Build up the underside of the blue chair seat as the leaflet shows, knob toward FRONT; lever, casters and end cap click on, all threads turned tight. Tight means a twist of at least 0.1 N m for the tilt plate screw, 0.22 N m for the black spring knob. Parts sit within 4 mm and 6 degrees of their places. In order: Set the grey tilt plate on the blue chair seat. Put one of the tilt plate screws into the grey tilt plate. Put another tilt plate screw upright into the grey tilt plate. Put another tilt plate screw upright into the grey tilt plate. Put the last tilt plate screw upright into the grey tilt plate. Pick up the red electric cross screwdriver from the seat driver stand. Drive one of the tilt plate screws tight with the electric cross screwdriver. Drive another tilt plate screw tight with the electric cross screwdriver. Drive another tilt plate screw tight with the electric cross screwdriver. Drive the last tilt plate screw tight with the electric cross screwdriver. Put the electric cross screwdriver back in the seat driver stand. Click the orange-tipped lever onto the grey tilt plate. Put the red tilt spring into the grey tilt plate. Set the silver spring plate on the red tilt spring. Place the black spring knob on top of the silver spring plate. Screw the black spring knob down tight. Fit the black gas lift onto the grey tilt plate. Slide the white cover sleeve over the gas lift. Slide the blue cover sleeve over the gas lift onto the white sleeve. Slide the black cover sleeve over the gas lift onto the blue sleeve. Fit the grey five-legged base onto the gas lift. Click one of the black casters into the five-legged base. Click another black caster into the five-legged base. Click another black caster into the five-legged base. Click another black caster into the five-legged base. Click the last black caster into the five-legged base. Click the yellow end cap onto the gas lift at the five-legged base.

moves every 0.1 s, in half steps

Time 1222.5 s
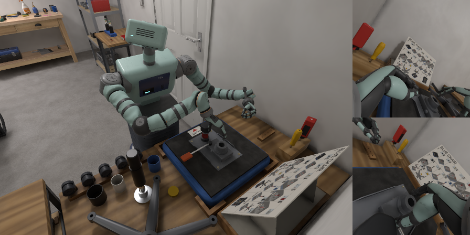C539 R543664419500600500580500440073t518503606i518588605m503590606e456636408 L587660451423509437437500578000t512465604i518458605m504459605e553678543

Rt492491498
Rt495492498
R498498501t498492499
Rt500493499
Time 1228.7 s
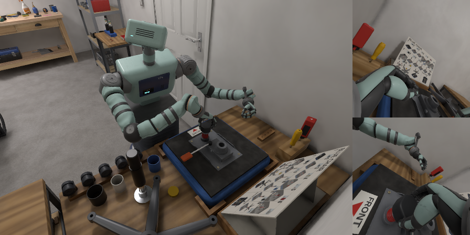C539 R534665434500600500599500517048t510508604i518568606m503568606e446642403 L587660451423509437437500578000t512465604i518458605m504459605e553678543

R498496499500528500500t508536491
R499496496500528500500
R499496496500528500500t512536491m500486496
R498496494498522501500
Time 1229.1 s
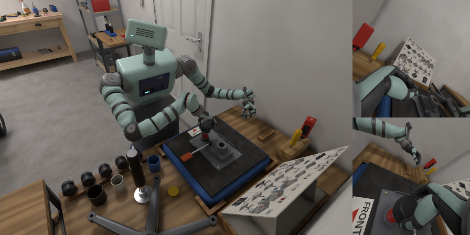C539 R534665435500600501600500495048t507507604i520567606m504568606e447641403 L587660451423509437437500578000t512465604i518458605m504459605e553678543

R499496496498514501500
R497496497500512500500t513537491
R497496497500514500500
R497496497500514500500t514536491e505504505
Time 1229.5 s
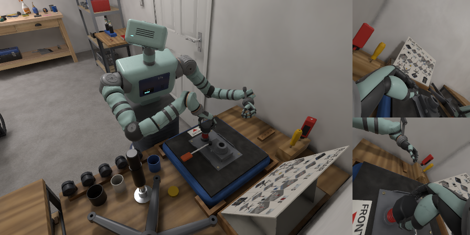C539 R534665435500600501599500489048t508507604i520567606m505568606e447641403 L587660451423509437437500578000t512465604i518458605m504459605e553678543

R496496501500496500500
Rt515537490
hold
hold
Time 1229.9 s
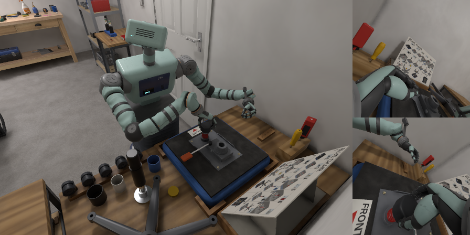C539 R534665434500600501600500491048t510507604i519567606m504568605e447641403 L587660451423509437437500578000t512465604i518458605m504459605e553678543

Rt514536490m499486496
R498496501500510500500
R498496501500520500500
R498496501500528500500t515537490
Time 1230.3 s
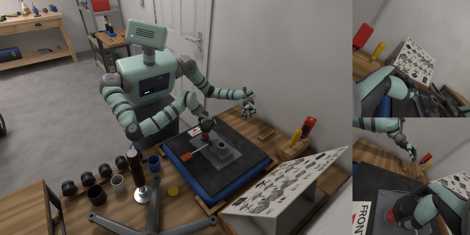C539 R534665435500600501599500483048t510508604i519567606m504568605e448641404 L587660451423509437437500578000t512465604i518458605m504459605e553678543

R498496501500532500500
R498496499500532500500
R498496499500532500500t516536490i497478495
R498496499500532500500
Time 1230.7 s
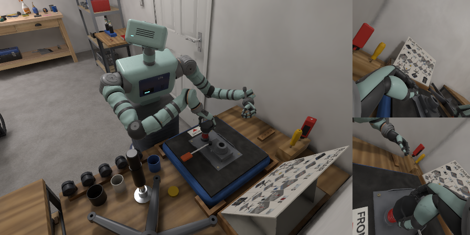C539 R534665435500600501593501463047t511508604i520567606m504568605e450640405 L587660451423509437437500578000t512465604i518458605m504459605e553678543

R498496499500532500500
R496496501500498500500
hold
hold
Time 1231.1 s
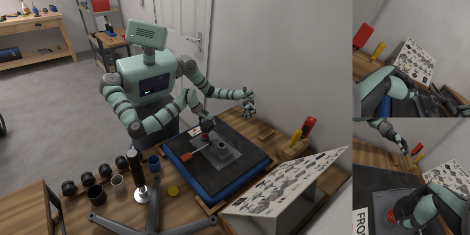C539 R534665435500600501593501463047t514508604i519567606m504568605e451639405 L587660451423509437437500578000t512465604i518458605m504459605e553678543

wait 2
Rt512533492i498480495m499487497
Rt506515499i498491499m500494499
Rt500499500i500501500m501500500
Rm500501500
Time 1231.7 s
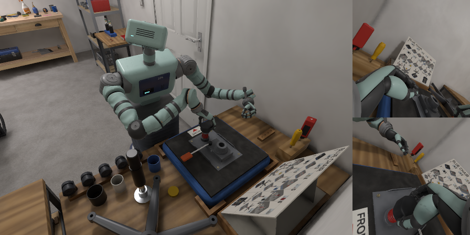C539 R534665435500600501593501462049t513507605i519568606m504569605e451639405 L587660451423509437437500578000t512465604i518458605m504459605e553678543

Rt500499500i500501500m500501500
Rt501498500i500502500m499502500
Rt501497500i500503500m500503500
Rt500493500i499509500m500509500
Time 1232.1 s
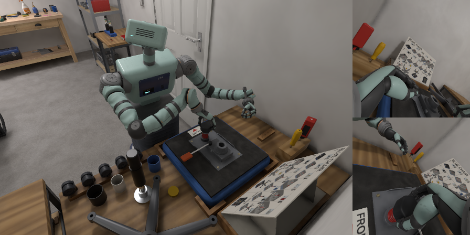C539 R534665435500600501592501461055t514504605i520571606m504572605e451639405 L587660451423509437437500578000t512465604i518458605m504459605e553678543

Rt499492500i498512500m500511500
Rt499495500i498507500m500507500
Rm500502500
hold
Rt500501500
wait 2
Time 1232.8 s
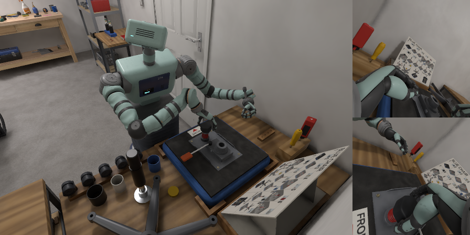C539 R534665435500600501592501461070t513498605i518581606m504581606e451639405 L587660451423509437437500578000t512465604i518458605m504459605e553678543

R498490501
R498480501
R497466503
R497458503
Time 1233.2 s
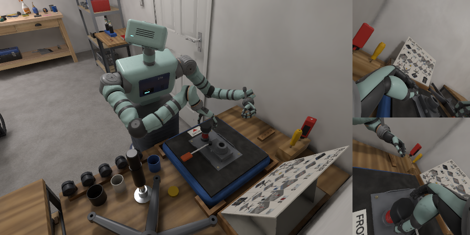C539 R534661435500600501592501461070t513498605i518581606m504581606e452637404 L587660451423509437437500578000t512465604i518458605m504459605e553678543

R498460501
R498468501
hold
R496494501
